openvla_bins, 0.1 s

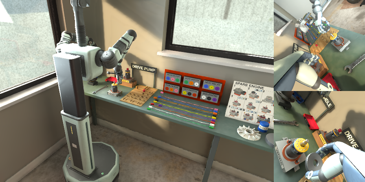R -165 -85 1709, -2 89 46, 13 -45 88, 49, tips 13 7 104, 20 67 105, 6 68 105, -9 36 47. L -353 -273 1886, -2 89 46, -91 -21 36, 81, tips 13 10 103, 18 -89 104, 3 -89 105, -11 -90 102. Base. Camera 1638, 2 -89 -46

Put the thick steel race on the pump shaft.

119 121 134 128 128 128 108 128 128 128 128 128 128 128 128 128 128 128 128 128 128 128 128 128 128 255 128 128 128 128 128 128 128 128 128 128 128 128 128 128 128
